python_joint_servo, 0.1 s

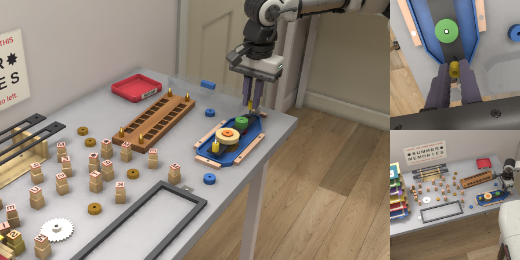R joints 60 109 -79 126 -68 88 -34, 609 45 65, 0 0 -100, 98 19 0, 14. Torso joints 486. Camera 60 888 602, 55 -65 -53, -74 -67 5
arm.servo_j([1.048, 1.900, -1.373, 2.199, -1.194, 1.528, -0.585])
arm.gripper.move(0.014)
torso.move(0.486)

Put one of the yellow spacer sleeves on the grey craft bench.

arm.servo_j([1.002, 1.896, -1.334, 2.136, -1.172, 1.585, -0.587])
arm.gripper.move(0.009)
